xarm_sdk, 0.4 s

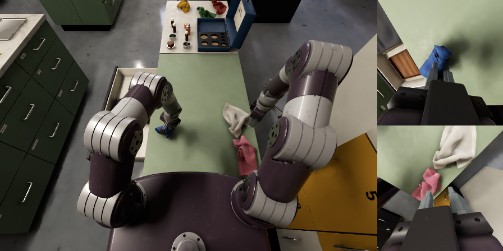R 434 -317 329, 0 0 -100, 77 -64 0, 41. L 470 108 211, 14 18 -97, -56 -80 -23, 15. Base. Head 0 60. Camera 10 -2 1024, 50 0 -87, 0 -100 0
right.set_servo_cartesian([433.9, -316.5, 328.6, 179.9, 0.0, 50.2])
right.set_gripper_position(368)
left.set_servo_cartesian([470.5, 108.2, 210.7, -166.5, -0.7, -35.1])
left.set_gripper_position(138)
base.move(0.0, 0.0, 0.0)
head.move(0.0, 60.1)

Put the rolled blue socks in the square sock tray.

right.set_servo_cartesian([433.8, -316.2, 328.6, 179.8, 0.0, 50.2])
left.set_servo_cartesian([471.6, 166.8, 238.4, -166.4, -0.6, -27.3])
left.set_gripper_position(71)
base.move(0.1, 0.2, 0.0)
